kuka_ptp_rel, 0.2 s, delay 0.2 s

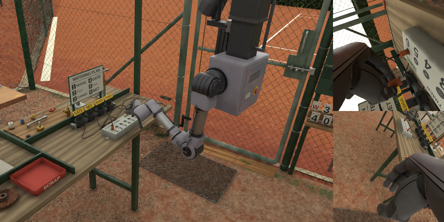R joints 24 66 71 99 -107 -84, 398 -597 164, -4 1 -100, 21 98 1, 33, tips 15 23 124, 23 71 125, 5 70 125, -11 40 66, -27 38 59. L joints -1 -1 121 34 -56 -108, 556 199 116, 92 16 -37, -17 99 0, 8, tips 15 -35 124, 21 -59 126, 5 -56 125, -12 -43 55, -28 -40 51. Torso joints 474. Base. Camera -516 1220 893, 54 -71 -46, -77 -63 7

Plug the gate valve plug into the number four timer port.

R: PTP_REL {A1 0.23, A2 -0.11, A3 -0.15, A4 -0.19, A5 -0.15, A6 -0.05}
R: GRIP(32.7)
L: PTP_REL {A1 -1.68, A2 1.31, A3 -3.59, A4 9.63, A5 9.22, A6 -11.24}
L: GRIP(0.0)
